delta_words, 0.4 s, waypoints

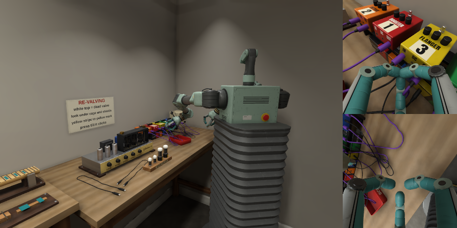R 306 362 1515, -43 82 37, 62 57 -54, 20, tips 0 -18 133, 15 9 132, -15 9 133. L -46 404 1585, -84 52 -13, -42 -48 77, 1, tips 0 8 131, 6 -3 134, -11 -4 134. Base. Camera 482, 0 17 98, 100 -1 0

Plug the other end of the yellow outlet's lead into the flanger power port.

R left 1 tipaway 0 open 1t500500500i500501501m500500500 L left 2 up 1 away 3 tipaway 0 open 1t500489493i479512480m521510483 B500500500
